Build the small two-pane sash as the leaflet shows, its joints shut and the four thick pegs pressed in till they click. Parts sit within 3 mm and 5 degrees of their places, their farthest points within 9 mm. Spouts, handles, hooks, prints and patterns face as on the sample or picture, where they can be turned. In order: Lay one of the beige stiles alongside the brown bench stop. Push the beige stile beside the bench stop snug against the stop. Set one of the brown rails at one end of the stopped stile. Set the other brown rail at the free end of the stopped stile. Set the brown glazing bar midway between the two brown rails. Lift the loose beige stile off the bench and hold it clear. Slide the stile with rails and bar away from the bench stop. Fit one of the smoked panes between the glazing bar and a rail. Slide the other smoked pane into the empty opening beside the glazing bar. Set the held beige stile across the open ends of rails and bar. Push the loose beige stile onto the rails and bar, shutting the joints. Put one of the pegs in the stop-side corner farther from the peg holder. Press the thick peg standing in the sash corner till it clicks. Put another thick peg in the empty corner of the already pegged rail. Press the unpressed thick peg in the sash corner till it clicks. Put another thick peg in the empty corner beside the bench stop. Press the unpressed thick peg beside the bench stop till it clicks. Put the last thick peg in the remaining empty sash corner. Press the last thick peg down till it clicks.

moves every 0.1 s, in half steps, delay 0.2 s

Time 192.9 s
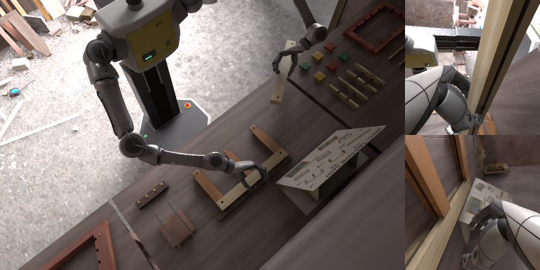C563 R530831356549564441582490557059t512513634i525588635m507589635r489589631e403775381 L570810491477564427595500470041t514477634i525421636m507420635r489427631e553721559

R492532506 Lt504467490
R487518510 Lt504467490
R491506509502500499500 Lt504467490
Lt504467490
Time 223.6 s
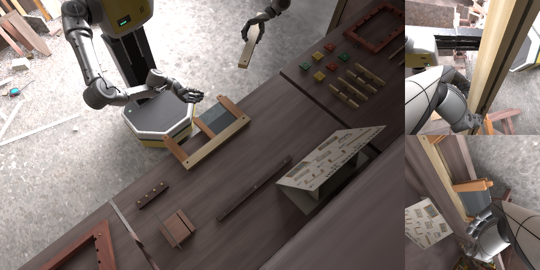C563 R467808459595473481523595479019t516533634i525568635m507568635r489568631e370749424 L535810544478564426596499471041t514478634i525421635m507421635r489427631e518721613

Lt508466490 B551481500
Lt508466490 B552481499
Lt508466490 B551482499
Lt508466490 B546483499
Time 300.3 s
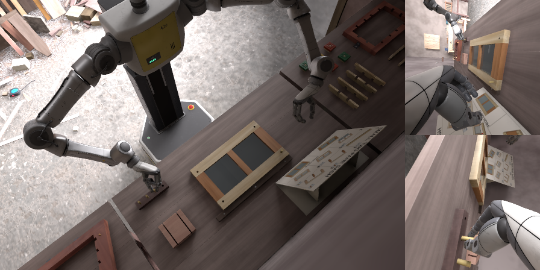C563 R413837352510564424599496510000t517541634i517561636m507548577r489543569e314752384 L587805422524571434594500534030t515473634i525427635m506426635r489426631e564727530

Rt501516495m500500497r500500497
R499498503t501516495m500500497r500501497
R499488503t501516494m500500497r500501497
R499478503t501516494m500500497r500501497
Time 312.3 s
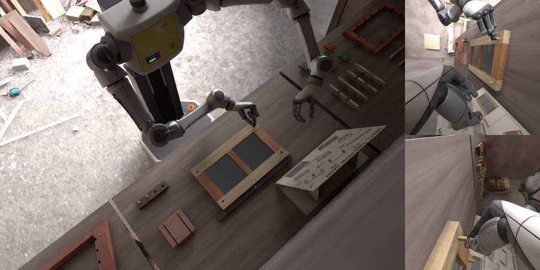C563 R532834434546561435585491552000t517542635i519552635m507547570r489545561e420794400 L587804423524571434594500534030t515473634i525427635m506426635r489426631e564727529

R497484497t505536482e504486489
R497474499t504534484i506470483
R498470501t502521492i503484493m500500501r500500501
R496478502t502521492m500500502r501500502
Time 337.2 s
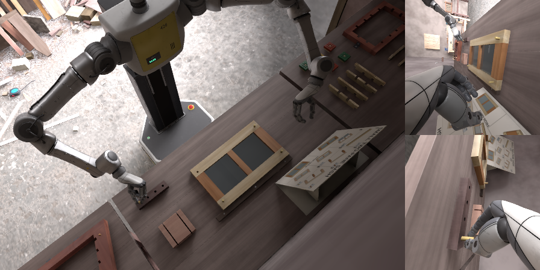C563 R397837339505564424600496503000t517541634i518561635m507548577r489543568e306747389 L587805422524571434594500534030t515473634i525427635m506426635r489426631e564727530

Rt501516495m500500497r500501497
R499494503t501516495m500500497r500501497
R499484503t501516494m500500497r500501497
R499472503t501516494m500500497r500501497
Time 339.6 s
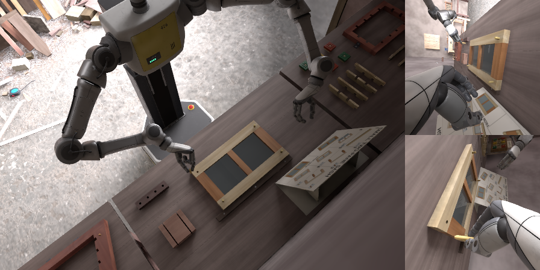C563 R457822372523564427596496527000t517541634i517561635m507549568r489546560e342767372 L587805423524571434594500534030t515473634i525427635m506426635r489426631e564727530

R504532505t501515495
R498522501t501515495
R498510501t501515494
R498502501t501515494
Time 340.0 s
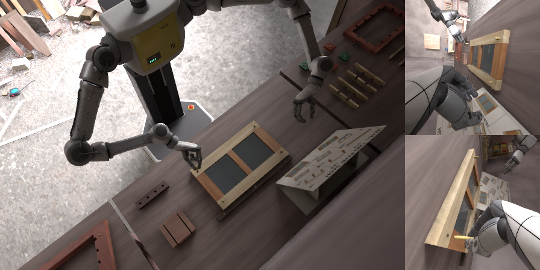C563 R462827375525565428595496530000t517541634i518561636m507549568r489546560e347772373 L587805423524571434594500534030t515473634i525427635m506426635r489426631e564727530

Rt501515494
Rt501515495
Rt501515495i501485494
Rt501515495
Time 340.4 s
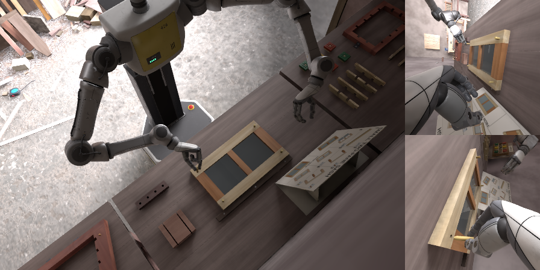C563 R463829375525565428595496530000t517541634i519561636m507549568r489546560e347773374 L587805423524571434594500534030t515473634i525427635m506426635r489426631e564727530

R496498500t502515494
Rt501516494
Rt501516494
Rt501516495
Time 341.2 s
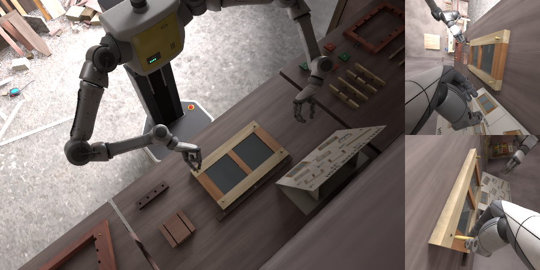C563 R462829375525565428595496530000t517541634i517561635m507549568r489546560e347773374 L587805423524571434594500534030t515473634i525427635m506426635r489426631e564727530

R500508504495500509500t501516494
R499512503t501516494
R498514501499500503500t501516494
R498514501t501516494e511502500
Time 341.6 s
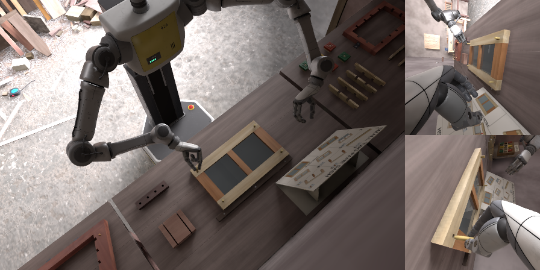C563 R462830375522564427595502530000t517541634i517561635m507549568r489546560e349773373 L587805423524571434594500534030t515473634i525427635m506426635r489426631e564727530

R498518501t501516494
R498520501t501515494
R499520503t501515494
R498514501t501515494
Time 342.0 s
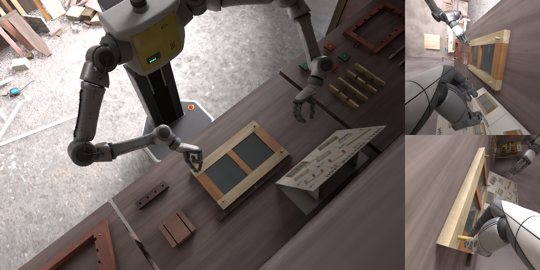C563 R462834375521564426595503530000t517541634i517561635m507549568r489546560e350774374 L587805423524571434594500534030t515473634i525427635m506426635r489426631e564727530

R498510501t501516495
Rt501517494i502486495
Rt501516494
Rt501516494i502487495
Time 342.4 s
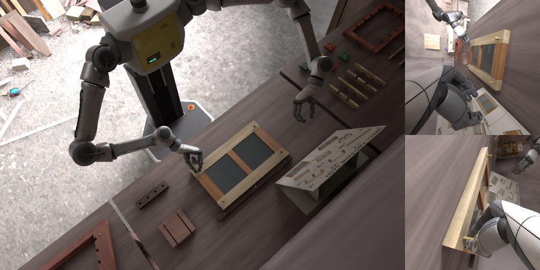C563 R462837375522564426595502530000t517540634i517560635m507549568r489546560e350776375 L587805423524571434594500534030t515473634i525427635m506426635r489426631e564727530

Rt501512496i502490496
Rt500504499i500497499
Rt500499500i500501500
hold
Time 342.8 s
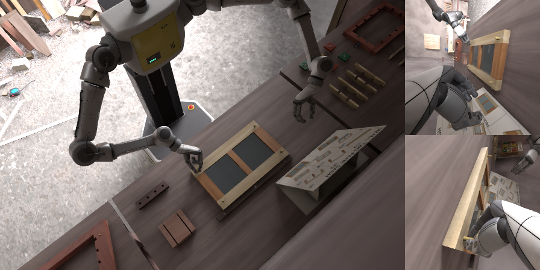C563 R462837375522564426595502530000t517540634i517560635m507549568r489546560e350776375 L587805423524571434594500534030t515473634i525427635m506426635r489426631e564727530

Ri500501500
Rt500500499i500501500
Rt500498500i500503500
Rt499497500i499503500
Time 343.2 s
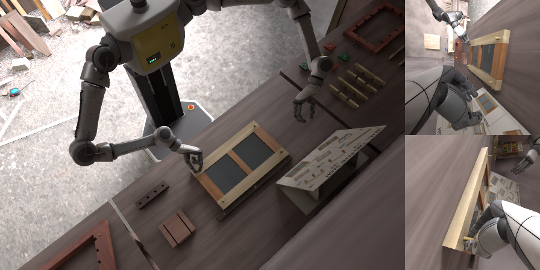C563 R463837375522564426595502530001t516538635i517562635m507549568r489546560e350776375 L587805423524571434594500534030t515473634i525427635m506426635r489426631e564727530

hold
Rm500500502r500499504
Rm500498507r500497506
R498492501i500501500m500499505r500497507
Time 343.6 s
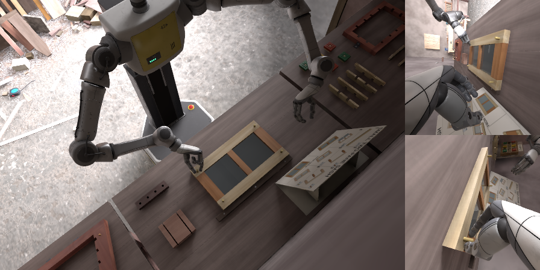C563 R463837375522564426595502530006t516535634i517565635m507549568r489546560e350776375 L587805423524571434594500534030t515473634i525427635m506426635r489426631e564727530

R498486501m500499507r500499506
R497478499m500501504r500500505
R496476500m500501504
R496480502m500500502r500500502
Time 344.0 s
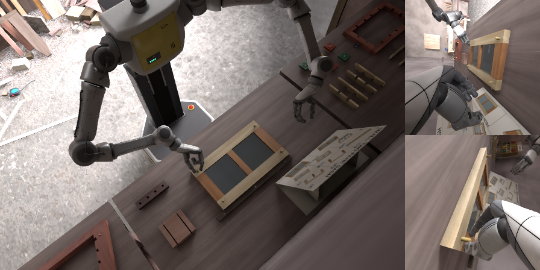C563 R463835375522564426595502530005t516535634i517566635m507547575r489543568e350776374 L587805423524571434594500534030t515473634i525427635m506426635r489426631e564727530

R498486501m500500502
R497492499m500500502
Rm500500502
hold
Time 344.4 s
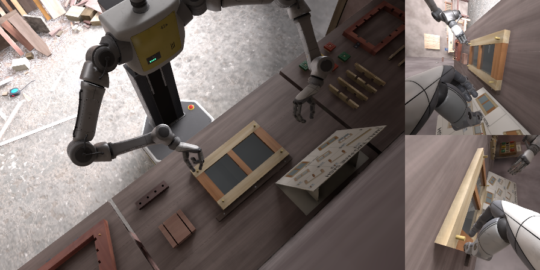C563 R462832375522564426595502530006t516535634i517566635m507548578r489543571e350774373 L587805423524571434594500534030t515473634i525427635m506426635r489426631e564727530

Rt500502500i500499500m500499501
Rt501505500i500496500
Rt501505500
Rt501505500i501495500
Rt501505500i501495500
Rt501504500
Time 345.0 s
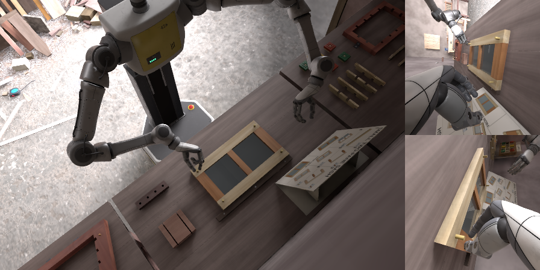C563 R462832375522564426595502530000t517539634i517563635m507547580r489543571e350773373 L587805423524571434594500534030t515473634i525427635m506426635r489426631e564727530

Rt501504500i500495500
Rt500502499i500497499
Rt501513495i502487495m500500498r500500498
Rt503525489i505475488m500500496r500500497
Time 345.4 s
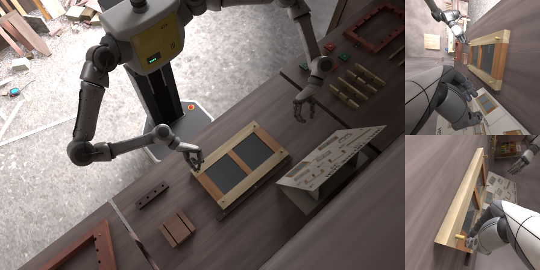C563 R462832375522564426595502530000t517544635i518559636m507547580r489543571e350773373 L587805423524571434594500534030t515473634i525427635m506426635r489426631e564727530

Rt502518493i503483493r500500497
Rt501509497i502492497m500500497r500500497
Rt501502499i501498499m500500497r500500497
R498500501m500500497r500500497
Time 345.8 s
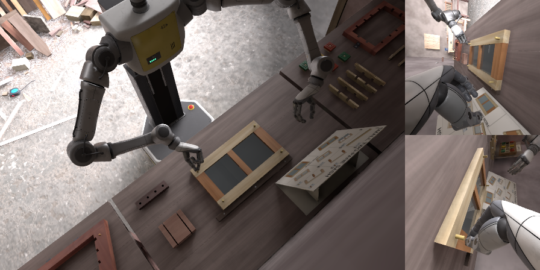C563 R462832375522564426595502530000t518546634i518556635m507547576r489544568e350773373 L587805423524571434594500534030t515473634i525427635m506426635r489426631e564727530

R498504501m500500497r500501497
R498510501i500497499m500501498r500501499
R498514501m500501499
R498514501m500500501
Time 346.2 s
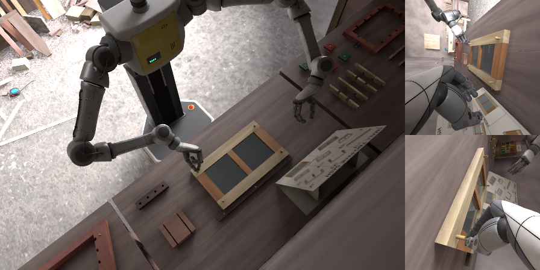C563 R462832375522564426595502530000t518544634i518557635m507547573r489544564e350774374 L587805423524571434594500534030t515473634i525427635m506426635r489426631e564727530

R498518501t502513495i502487495r500500501
R496522502t505525489i505476488m500499500
R496526500t507532484i507469483m500501498r500501498
R495530498m500500497
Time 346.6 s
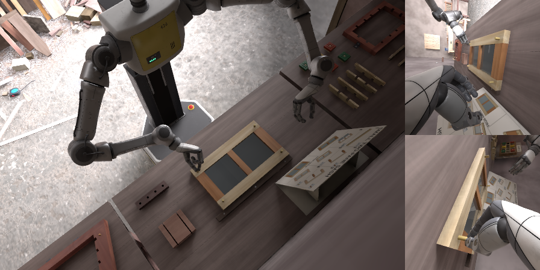C563 R463834375522563426595502530000t518545634i518556635m507547573r489545565e350775374 L587804423524571433594500534030t515473634i525427635m506426635r489426631e564727530

Rm500500497r500501497
R495528498t504533484i506470483m500500497r500501498
Rt504533484r500501498
Rt504533484m500501498
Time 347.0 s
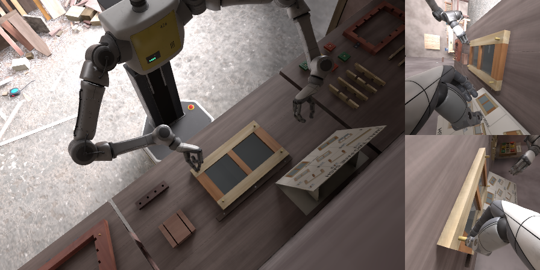C563 R463834375522563425595502530000t518545634i518555634m507547570r489546562e350776375 L587804423524571433594500534030t515473634i525427635m506426635r489426631e564727529

Rt504533484
R493522499t504533484
R493512499t504533484e502494495
R495496498t504533484
R497480497t504532484
R497472499t504532484
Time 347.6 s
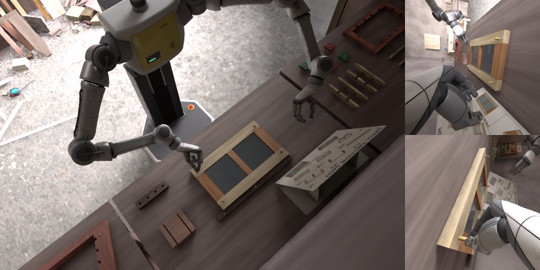C563 R462834375522563426595502530000t518546634i518555635m507549568r489547561e350775374 L587805423524571434594500534030t515473634i525427635m506426635r489426631e564727529

R496472502t504531484
R495484504t504531484
Rt504531484
Rt504531484
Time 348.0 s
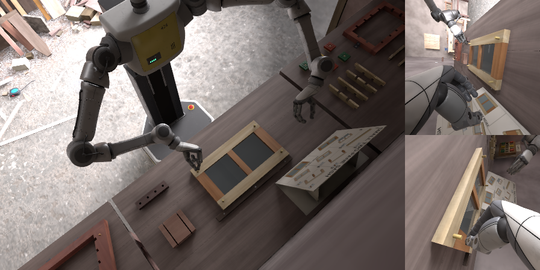C563 R462830375522564426595502530000t518546634i518556635m507548568r489547561e350772372 L587805423524571434594500534030t515473634i525427635m506426635r489426631e564727530

Rt504531484
Rt504531484
Rt506527486i506472485m500501499r500501498
R498496496t505524488i505476488r500500499
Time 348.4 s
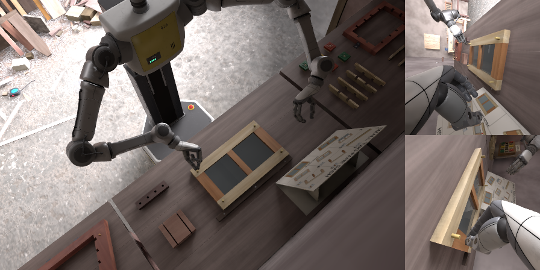C563 R462829375522564426595502530000t518546634i518556635m507548568r489547561e350772372 L587805423524571434594500534030t515473634i525427635m506426635r489426631e564727530

R497492488500496500500t502511494i502488494m500500503r500498504
R496486471503488501500t499496499i500503500m500496508r500498507
R496478451503482501500t498488500i499511501m500498511r500497510
R495470430503476501500t498491501i499509502
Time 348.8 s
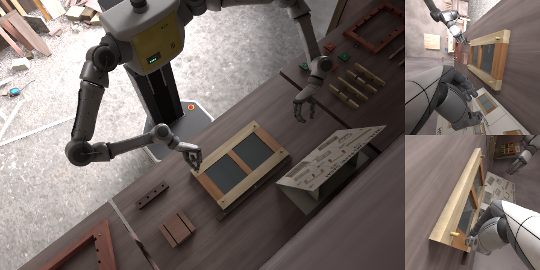C563 R462828374523564427595503532000t518545633i518556635m507549569r489545562e349771372 L587804423524571434594500534030t515473634i525427635m506426635r489426631e564727530

R494464415503470501500t499491501i499510502m500501505r500499505
R494460408505466502500
R494458404505464502500t499494500i499507500
R494458404505464502500t500498500i500503499
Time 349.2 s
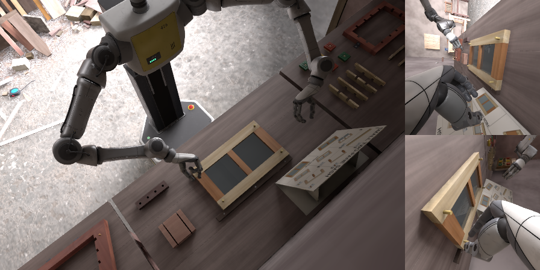C563 R462822359535566433587503549006t516535634i517567637m507547579r489543571e344757368 L587805423524571434594500534030t515473634i525427635m506426635r489426631e564727530

R494458404505464502500t499496500i499505499
R495458406505466502500t500499500i500503500
R496458408505466502500t499496500i499506500
R495460412505468502500e551476481
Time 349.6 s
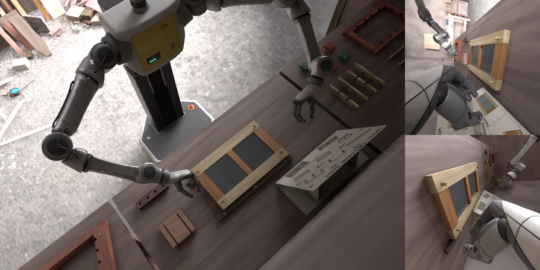C563 R462814339550569447572502570013t515531634i516573636m507547580r489543571e343741364 L587804423524571434594500534030t515473634i525427635m506426635r489426631e564727530

R496466423503470501500t499494500i500507500e553488485
R496476443503478501500t499497500i500503500e551498486
R499480463501486502500t499496500i500504500
R499488483501492502500
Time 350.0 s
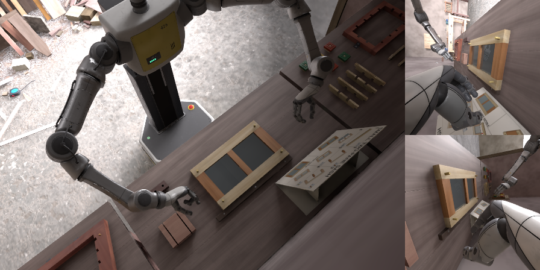C563 R462807322559570461555501584021t515526634i516579636m507547580r489543571e352734361 L587804422524571434594500534030t515473634i525427635m506426635r489426631e564727530

Ri500501500
R498498501i500499500
hold
Ri500498500
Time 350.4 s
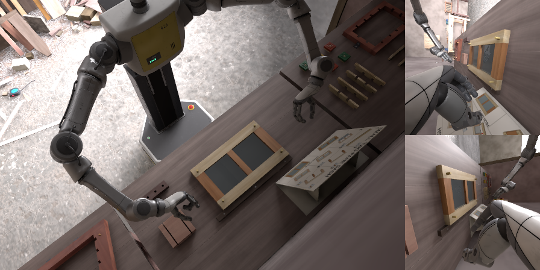C563 R462805319561571464550500587025t514523634i516581636m507547580r489543571e356734360 L587804423524571434594500534030t515473634i525427635m506426635r489426631e564727530

R499500503
hold
R500500504
Ri500499499
hold
R499498503
hold
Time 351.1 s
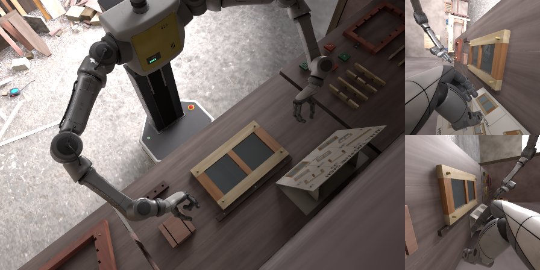C563 R462805319561571464550500586024t514523634i516579636m507547580r489543571e357734360 L587805423524571434594500534030t515473634i525427635m506426635r489426631e564727530

hold
hold
hold
hold
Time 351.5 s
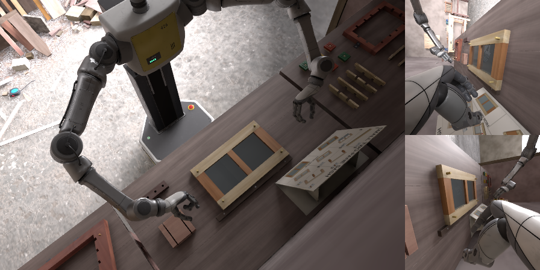C563 R462805319561571464550500586024t514523634i516579635m507547580r489543571e357734360 L587805422524571434594500534030t515473634i525427635m506426635r489426631e564727530

hold
hold
hold
hold
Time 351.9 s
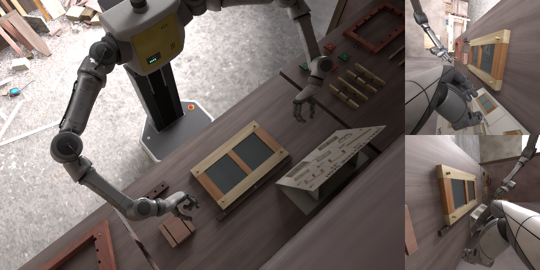C563 R462805319561571464550500586024t514523634i516579635m507547580r489543571e357734360 L587805422524571434594500534030t515473634i525427635m506426635r489426631e564727530

done
